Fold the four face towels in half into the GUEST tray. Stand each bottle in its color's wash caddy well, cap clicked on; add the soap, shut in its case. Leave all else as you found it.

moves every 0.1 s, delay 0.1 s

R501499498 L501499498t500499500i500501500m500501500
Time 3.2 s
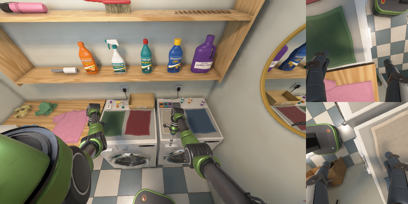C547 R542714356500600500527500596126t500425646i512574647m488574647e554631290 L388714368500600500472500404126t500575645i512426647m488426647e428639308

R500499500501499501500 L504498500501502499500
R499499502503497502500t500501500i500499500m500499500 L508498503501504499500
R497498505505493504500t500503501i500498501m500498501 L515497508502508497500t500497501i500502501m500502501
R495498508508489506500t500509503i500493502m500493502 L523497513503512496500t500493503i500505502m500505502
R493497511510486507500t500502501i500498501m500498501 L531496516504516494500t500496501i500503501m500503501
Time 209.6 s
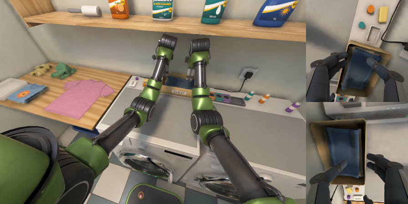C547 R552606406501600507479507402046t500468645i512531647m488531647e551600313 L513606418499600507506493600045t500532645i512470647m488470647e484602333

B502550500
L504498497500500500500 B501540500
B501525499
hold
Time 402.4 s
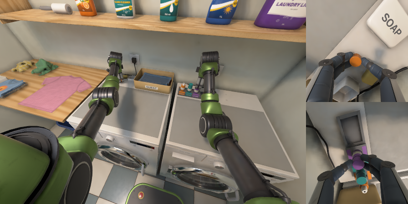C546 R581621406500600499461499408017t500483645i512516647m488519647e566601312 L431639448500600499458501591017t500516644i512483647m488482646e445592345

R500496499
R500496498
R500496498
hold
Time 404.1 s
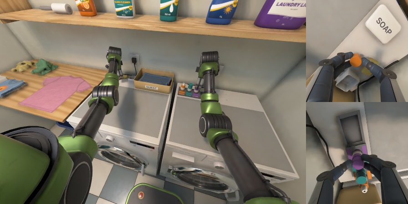C546 R580621406500600499461499408021t500481645i512518647m488521647e566601312 L432630447500600500458501591017t500517645i512483647m488483646e445590346

Rt500492500i500510500m500508500 L504477496
Ri500508500m500505500 L508475494500502500500
L514473492499503500500
R501498499i500502500 L522472487499504500500
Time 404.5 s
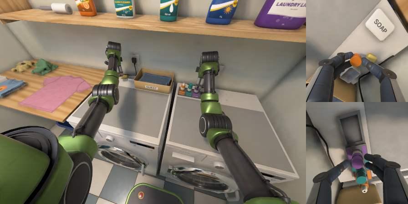C546 R580621406500600499461499408036t500474645i512526647m488527647e566601312 L434622446500600499459501591017t500517645i512483647m488484646e446588346

R501496498t500498500i500501500m500501500 L528472484499504500500
R501494498 L534473482500504500500
R501493498t500498500i500501500 L537477482500504500500
R501492498 L538483484499504500500
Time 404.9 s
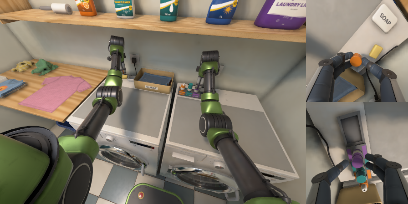C546 R580620406500600499461500408039t500472645i512527647m488528647e566601312 L443613442500600499463501593017t500517645i512483647m488484646e449590346

R501490498t500498500i500502500m500501500 L536489486499504500500
R501489498 L536494488499505500500
R501488497i500502500m500502500 L535497489500506500500
R501488497t500499500 L535498489500506500500
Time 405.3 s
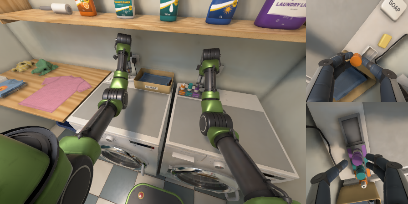C546 R580616406500600499461499408042t500470645i512529647m488528647e566599313 L457610437500600498469501595016t500517645i512483647m488484646e457594345

R502488496t500498500i500502500m500503500 L535498489500506499500
R503488496 L536498489499506499500
R505489494500501500500t500497500i500503500m500503499 L536498488499506500500
R512490491500502500500 L537498488499506500500
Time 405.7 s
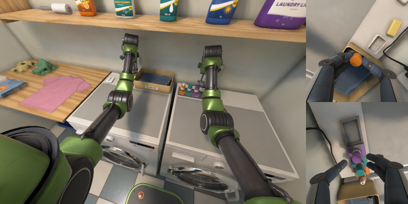C546 R581613405500600499461500408045t500468645i512531647m488531647e566598313 L468610434501600498475502597016t500517645i512483647m488484646e462596343

R520490487500503500500t500496500i500504500m500503500 L537498488500506500500
R528491483500504500500m500503500 L537498489500506500500
R533492481500504500500t500497500i500503500m500503500 L537499488500506500500
R535494480500505500500 L537499489500506500500
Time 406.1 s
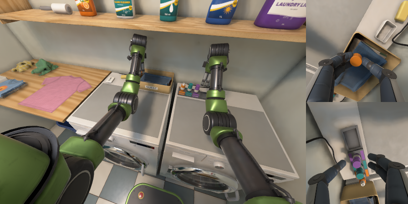C546 R588610401500600499457500410052t500465645i512534647m488534647e569599313 L481609431500600498482502598016t500517645i512483647m488485646e468597342

R532496482500504500500 L535499489500506500500
R522498487500503500500m500501500 L525499492
hold
hold
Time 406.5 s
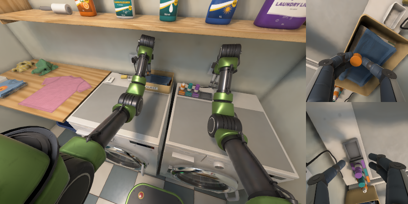C546 R598609396500600500453500412055t500464645i512535647m488535646e575601311 L491609428500600498488502599016t500517645i512483647m488485646e474598340

hold
hold
hold
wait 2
L499500500
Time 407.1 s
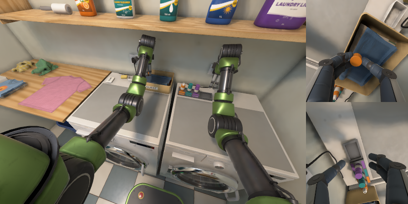C546 R598609396500600499453500412055t500464645i512535647m488535646e575601311 L492609428500600497488502599016t500517645i512483647m488485646e474598340

hold
hold
hold
R510499493500502500500t500499500i500501500m500501500 L512499495500502500500
R520499488500504500500t500498500i500502500m500502500 L525498492500504500500
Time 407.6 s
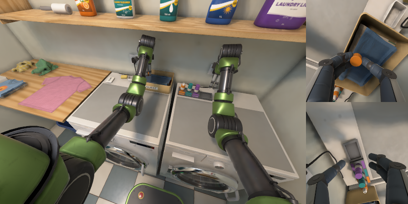C546 R598609396500600499453500412055t500464645i512535647m488535646e575601311 L491610428500600497488502599016t500517645i512483647m488485646e474598340

R528499484500506500500 L535498489500506500500
R530500483500506501500i500502500 L537498488500506500500
R530499483500506500500 L537499488500506500500
R529500483500506500500t500499500i500502500m500502500 L536499489500506500500
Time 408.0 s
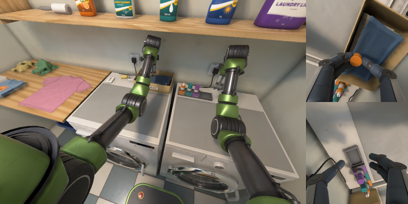C546 R606609392500600499448500414058t500462645i512537647m488537646e579603309 L501609425500600497494503600016t500517645i512483647m488485646e479598339

R528499483500506500500 L535499489500506499500
R528499483500506500500t500498500 L535499489500506499500
R528499483500506500500i500501500 L534499489499506500500
R527499484500505500500i500501500m500501500 L534499489499506500500
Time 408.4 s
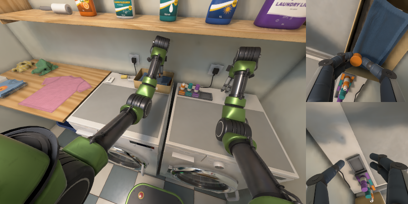C546 R616609387500600499442499418060t500461645i512538646m488538646e584605307 L513609422500600497501503600016t500517645i512483647m488485646e485597337

R525499486500505500500 L533499490500506500500
R522499487500505500500i500501500 L533499490500506500500
R519499489 L533499490500506500500
R516499490500503499500 L533499490499506500500i500518493m500510497
